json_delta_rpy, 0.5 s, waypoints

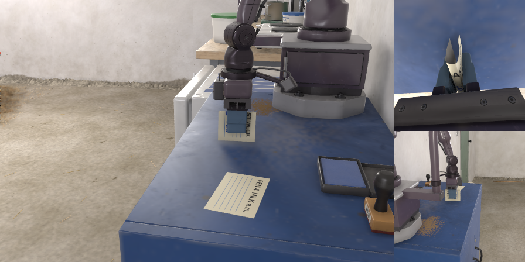R 297 -181 936, 0 0 -100, 99 11 0, 13. Camera 1066 -98 1220, -91 -20 -36, -21 98 -1

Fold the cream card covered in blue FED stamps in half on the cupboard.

{"arm": {"position": {"x": 0.0, "y": 0.0, "z": 1.0}, "rotation": {"roll": 0.0, "pitch": 0.1, "yaw": -0.3}, "grip": 0.07}}
